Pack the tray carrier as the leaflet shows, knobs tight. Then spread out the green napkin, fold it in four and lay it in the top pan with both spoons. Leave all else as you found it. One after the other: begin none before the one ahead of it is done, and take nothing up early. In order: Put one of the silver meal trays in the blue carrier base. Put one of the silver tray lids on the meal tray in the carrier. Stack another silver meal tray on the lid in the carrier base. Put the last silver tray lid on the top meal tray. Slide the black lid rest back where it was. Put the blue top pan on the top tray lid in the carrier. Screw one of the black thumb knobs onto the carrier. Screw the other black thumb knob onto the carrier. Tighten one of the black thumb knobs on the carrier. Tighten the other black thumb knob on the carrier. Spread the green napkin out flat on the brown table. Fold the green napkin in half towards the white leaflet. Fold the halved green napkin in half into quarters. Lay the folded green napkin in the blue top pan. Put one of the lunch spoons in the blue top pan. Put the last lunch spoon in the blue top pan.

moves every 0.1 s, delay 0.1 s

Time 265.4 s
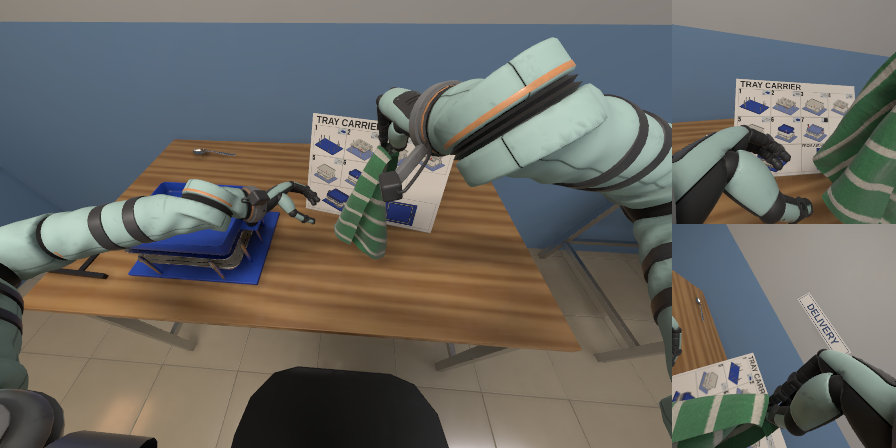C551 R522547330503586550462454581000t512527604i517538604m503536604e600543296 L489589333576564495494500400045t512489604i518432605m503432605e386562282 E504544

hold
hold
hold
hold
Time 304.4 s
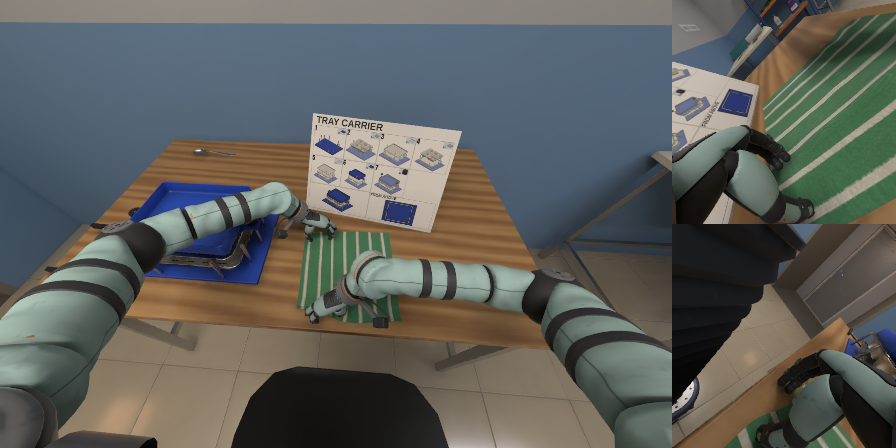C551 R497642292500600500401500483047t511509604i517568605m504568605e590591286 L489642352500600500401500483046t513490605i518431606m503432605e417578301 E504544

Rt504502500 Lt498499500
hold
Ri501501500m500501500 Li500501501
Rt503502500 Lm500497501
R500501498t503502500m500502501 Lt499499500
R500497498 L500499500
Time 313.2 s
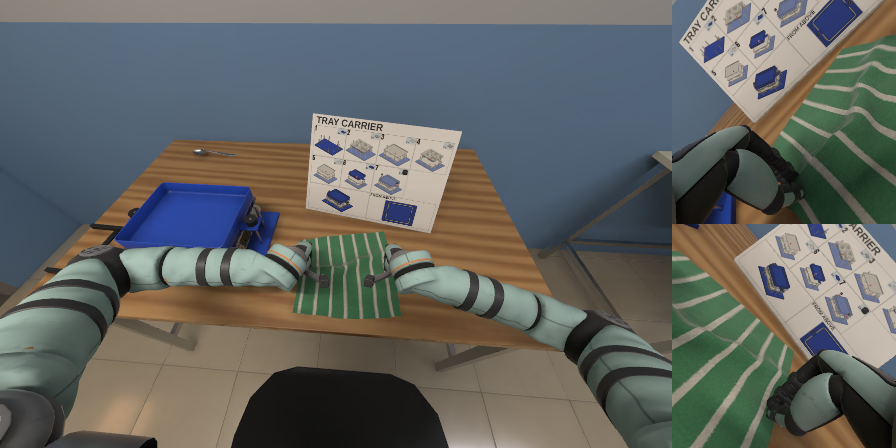C551 R536634324500600503507497600000t512530603i517535603m504535604e604597271 L482634325500600503493503400000t513475604i517463604m506463605e406583292 E504544

R500493500i499494497m500501499 L500493499
hold
Rt503512496i499494497 L500499500
Rt502503499i502498499m500502500
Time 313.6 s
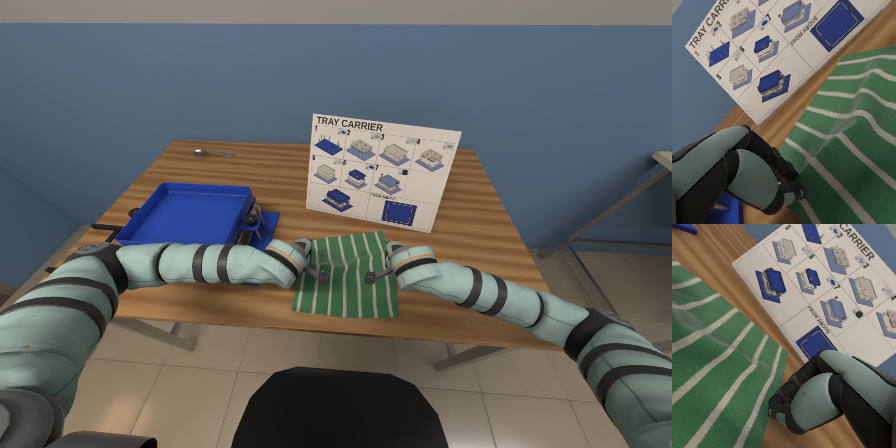C551 R536633324501600503507497600000t511532603i515538604m504537604e604597272 L482633325500600502493502400000t513475604i517463604m506463605e406582292 E504544

Rt501497500i503502501m500503501 L500498498
Rt501497500i502502501m500504501
Rt500492501i501510502m500511502
Rt500487501i501519502m500518501
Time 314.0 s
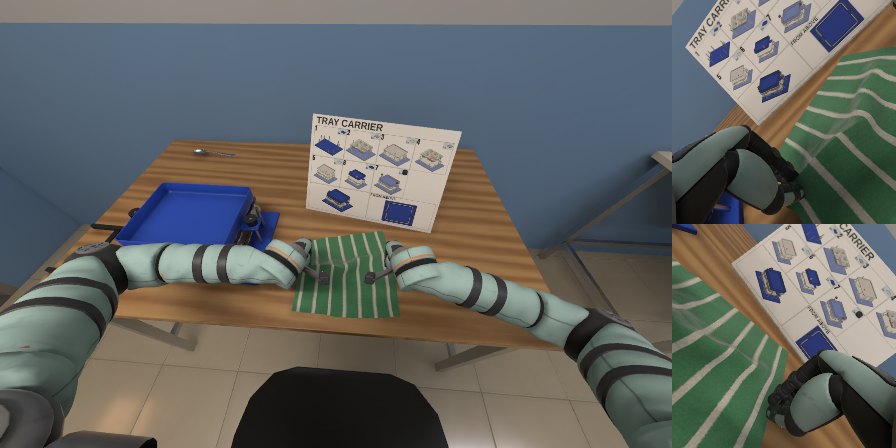C551 R536633324501600503507497600002t512528603i518542605m504543605e604597272 L482633325500600502493502400000t513475604i517463604m506463605e406582293 E504544

Rt500486501i500522501m500519501
Ri500518499m500514500
Ri500510498m500509500
hold
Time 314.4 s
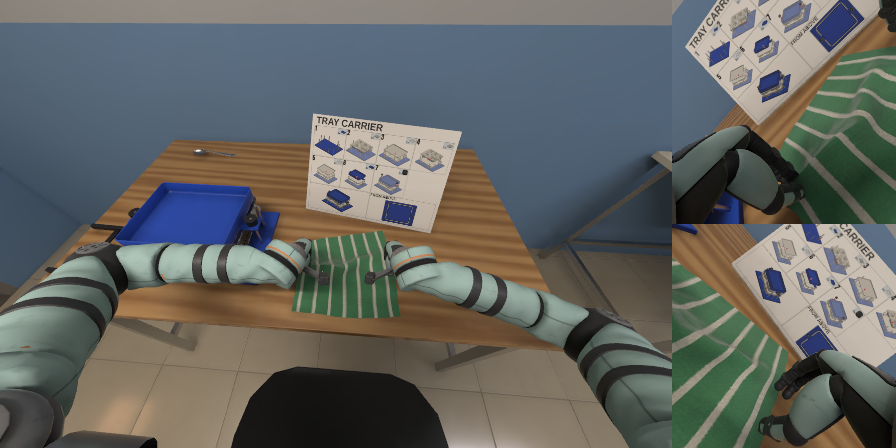C551 R536633324501600503507497600036t512515604i518564606m504562605e604597272 L482633325500600502493502400000t513475604i517463604m506463605e406582293 E504544

hold
hold
hold
R499498500500499500500
R497499503500497500500
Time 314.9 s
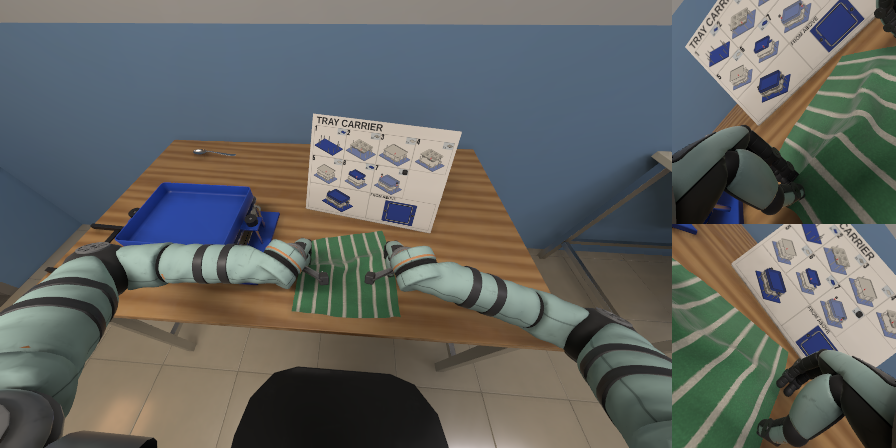C551 R536633324501600503507497600038t512514604i518565605m504564605e604596272 L482633325500600502493502400000t513475604i517463604m506463605e406582293 E504544

R496503505501497500500
R497513504501497500500
R498519502
R499516500
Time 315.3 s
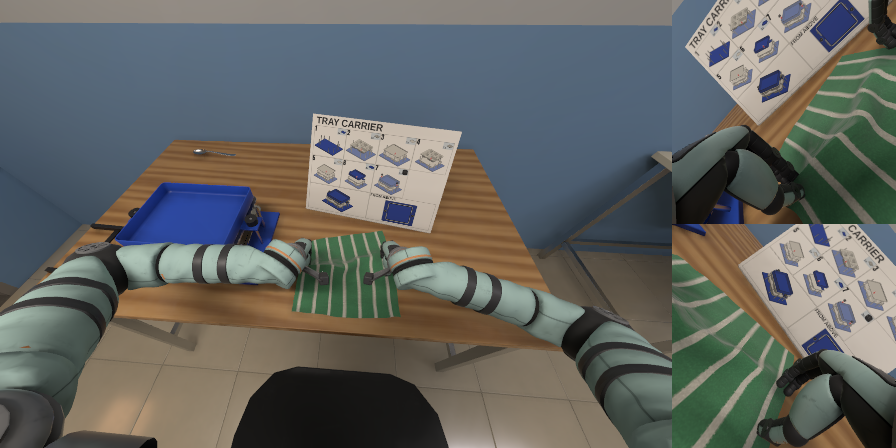C551 R535638326501600503502497600038t512514604i518565605m504564605e603597272 L482633325500600502493502400000t513475604i517463604m506463605e406582292 E504544

R500511499
R500508498
R500506499
Rt501500500
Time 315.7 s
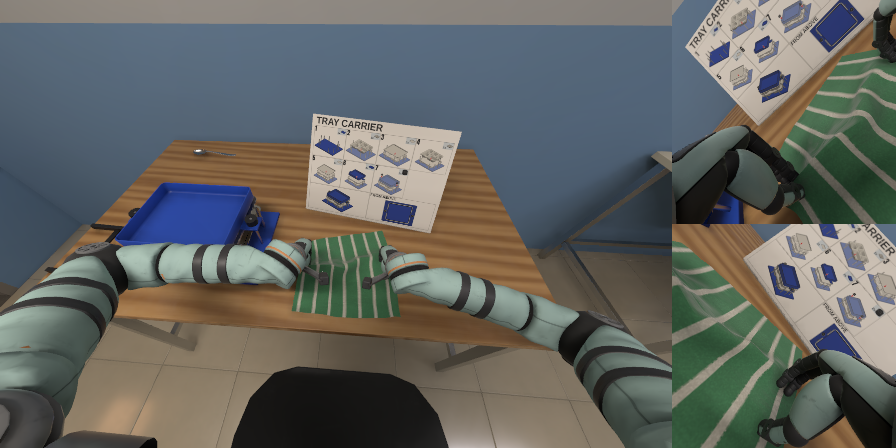C551 R535642327500600504502496600038t512514604i518565605m504564605e603598271 L482633325500600503493502400000t513475604i517463604m506463605e406583293 E504544

Rt501505500i500496500m500495500
Ri500495500
Rm500495500
Ri500495500m500495499
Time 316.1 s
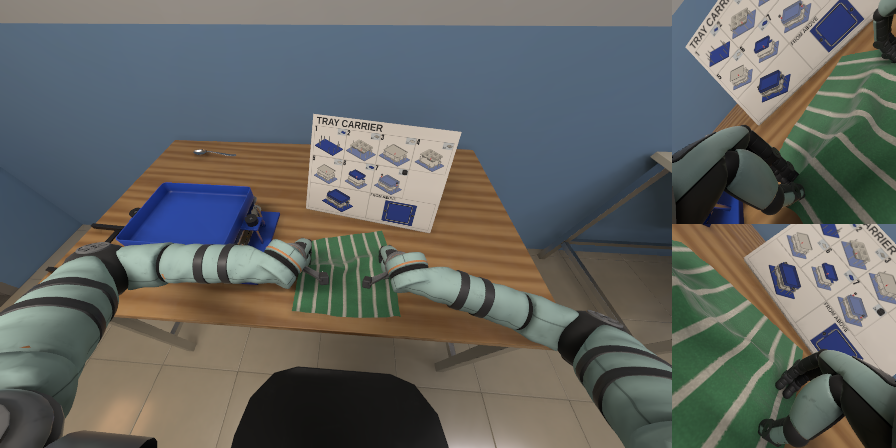C551 R535642327500600503502497600033t511514604i518561605m504560605e603598272 L482633326500600502493502400000t513475604i517463604m506463605e406583293 E504544

Ri500496500m500494499
Ri500495500m500495500
Rt501500500i500495500m500496500
Ri500495500m500496500
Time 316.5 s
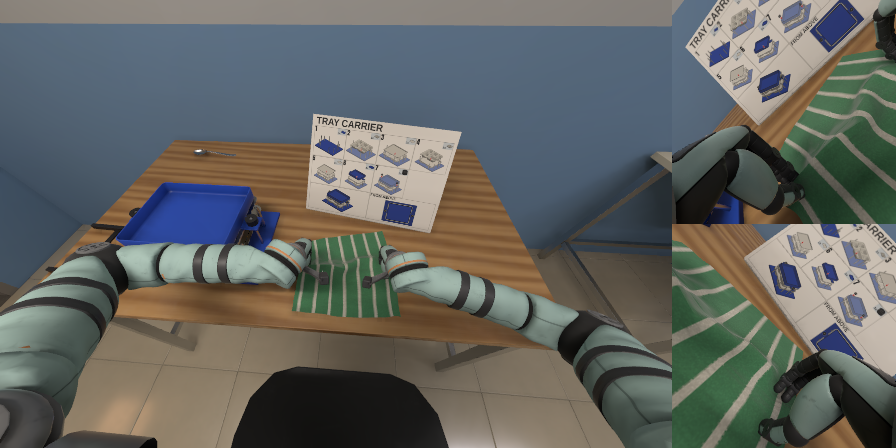C551 R535642327500600503502497600027t511514604i518555605m504554605e603598272 L482633326500600502493502400000t513475604i517463604m506463605e406583293 E504544

Ri500495500m500495500
Ri500495500
Ri500495500m500495500
Ri500495500m500495500
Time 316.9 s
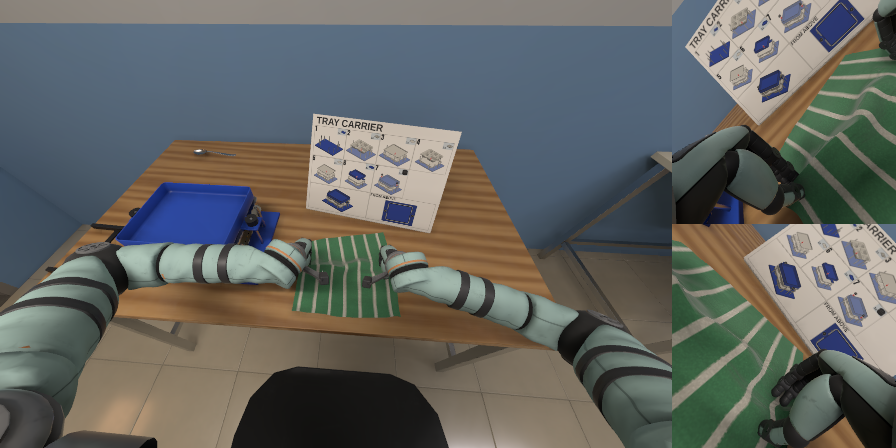C551 R535642327500600503502497600023t511514604i518549605m504549605e603598272 L482633326500600502493502400000t513475604i517463604m506463605e406582293 E504544

Ri500495500m500495500
Ri500494500m500495500
Ri500494500m500495500
Ri500494499m500495500
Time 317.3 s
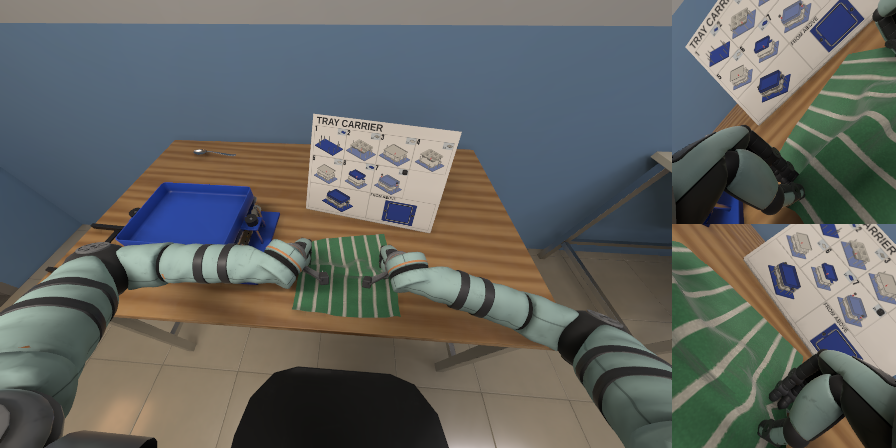C551 R535642327500600503502497600017t512513604i518543606m504543605e603598271 L482633326500600502493502400000t513475604i517463604m506463605e406582293 E504544

Ri500495499m500495500
Rt501506500i499498499m500500499
Rt502512499i499496498m500499499
Rt502515499i499495498m500498499
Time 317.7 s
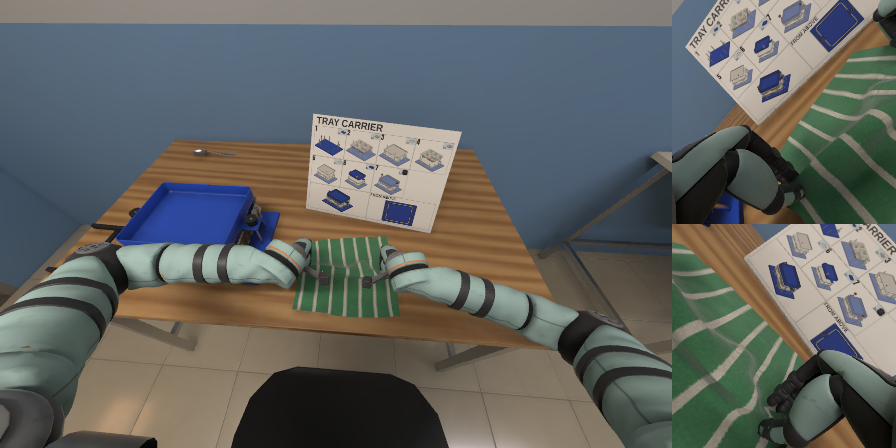C551 R535642327500600503502497600011t512516604i517538604m504540604e603598272 L482633326500600502493502400000t513475604i517463604m506463605e406583293 E504544

hold
Rt501509499i500496499
Rt501508498i500496498m500496499
hold
